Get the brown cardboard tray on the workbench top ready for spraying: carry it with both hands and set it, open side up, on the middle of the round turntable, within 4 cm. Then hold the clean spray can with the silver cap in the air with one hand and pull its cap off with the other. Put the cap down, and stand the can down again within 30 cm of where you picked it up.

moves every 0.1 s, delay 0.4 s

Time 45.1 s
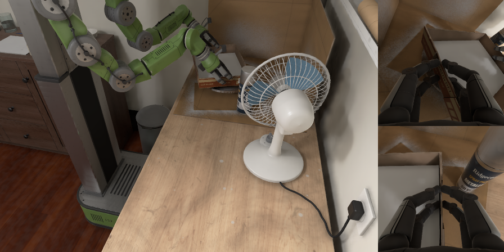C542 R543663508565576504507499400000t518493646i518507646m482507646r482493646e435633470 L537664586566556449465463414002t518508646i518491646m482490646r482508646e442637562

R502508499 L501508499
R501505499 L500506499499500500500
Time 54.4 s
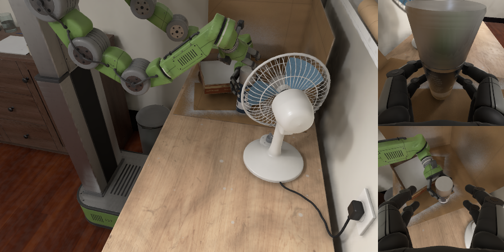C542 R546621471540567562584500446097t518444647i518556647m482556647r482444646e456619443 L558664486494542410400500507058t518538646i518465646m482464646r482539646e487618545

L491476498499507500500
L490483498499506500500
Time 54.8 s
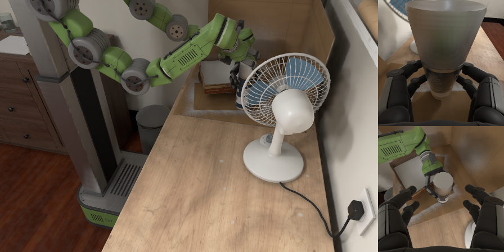C542 R546621471540567562584500446097t518444647i518556647m482556647r482444646e456619443 L557656485490543410401500511058t518538646i518465646m482464646r482539646e486618545

L498499500500501500500
hold
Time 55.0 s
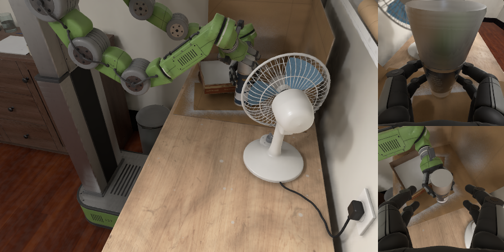C542 R546621471540567562584500446097t518444647i518556647m482556647r482444646e456619443 L555652485485542411401500516058t518538646i518465646m482464646r482539646e487617545

hold
R502503506t500504500i500497500m500497500r500503500
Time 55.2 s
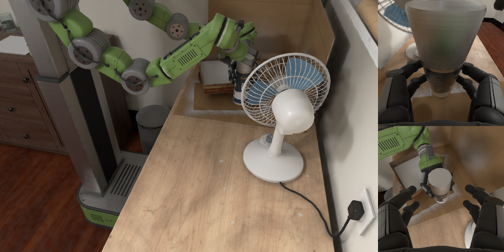C542 R546621471540567562584500446097t518444647i518556647m482556647r482444646e456619443 L554651485484542411402500518058t518538646i518465646m482464646r482539646e487617545

R505508513t500506500i500495500m500495500r500505500
R508513520i500495500m500495500r500505500
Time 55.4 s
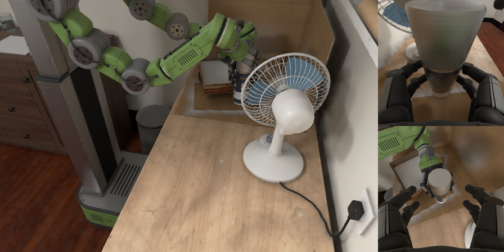C542 R546621471540567562584500446097t518444647i518556647m482556647r482444646e456619443 L554651485483542411402500519058t518538646i518465646m482464646r482539646e487616545

R510516523i500495500m500495500r500505500
R509514520i500495500m500495500r500505500
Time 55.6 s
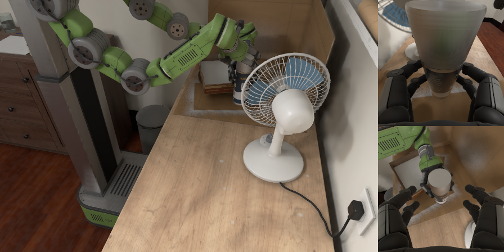C542 R546621471540567562584500446097t518444647i518556647m482556647r482444646e456619443 L554651485483542411402500519058t518538646i518465646m482464646r482539646e488616545

R506511515t500501500i500495500m500495500r500505500
R503507510t500502500i500495500m500495500r500505500
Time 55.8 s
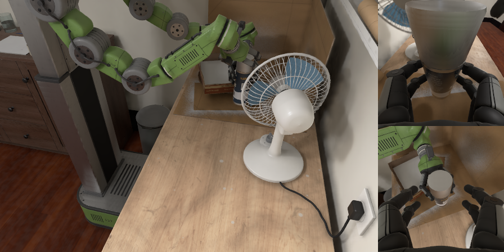C542 R548624474540568562584500446089t518448647i518553647m482553647r482447646e456619444 L554651485483542411402500519058t518538646i518465646m482464646r482539646e488616545

R501503506t500503500i500495500m500495500r500505500
Rt500504500i500495500m500495500r500505500
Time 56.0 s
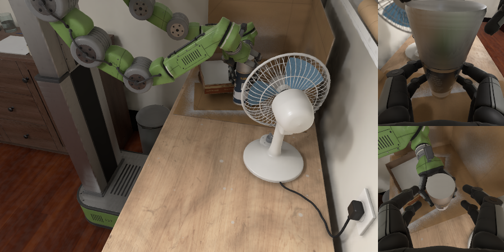C542 R551628480539568562585500447085t518449647i518550646m482550647r482450646e457620447 L554651485483542411402500519058t518538646i518465646m482464646r482539646e488616545

Rt500504500i500495500m500495500r500505500
Rt500504500i500495500m500495500r500505500
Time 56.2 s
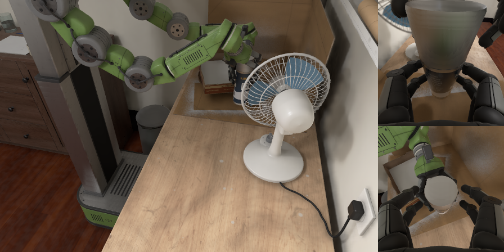C542 R552630483539568562584500447082t518450647i518547646m482547647r482453646e457620448 L554651485483542411402500519058t518538646i518465646m482464646r482539646e488616545

Rt500504500i500495500m500495500r500505500
Rt500504500i500495500m500495500r500505500
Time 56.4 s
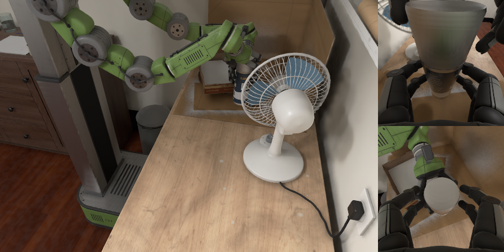C542 R553631484539568562584500446077t518452647i518544646m482544647r482456646e457620449 L554651485483542411402500519058t518538646i518465646m482464646r482539646e488616545

Rt500505500i500495500m500495500r500505500
Rt500505500i500495500m500495500r500505500
